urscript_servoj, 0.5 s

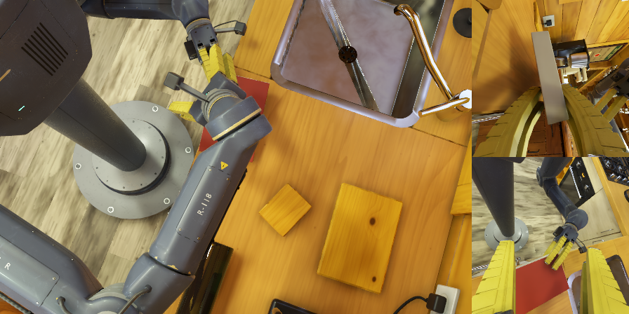R joints 87 3 -87 103 -80 82 -113, 314 184 185, -61 30 -73, 6 94 33, 110. L joints -31 -3 29 140 -111 69 4, 342 231 52, 83 -56 -2, 0 -3 100, 26. Camera 545 -32 1002, -9 16 -98, 81 58 2
servoj([1.5147, 0.0563, -1.5210, 1.7944, -1.3925, 1.4387, -1.9779]) # right
rq_move(0) # right
servoj([-0.5369, -0.0500, 0.4998, 2.4356, -1.9320, 1.2009, 0.0781]) # left
rq_move(195) # left

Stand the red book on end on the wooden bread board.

rq_move(2) # right
servoj([-0.2975, 0.2508, 0.4406, 2.4060, -2.0761, 1.3277, 0.1854]) # left
rq_move(253) # left
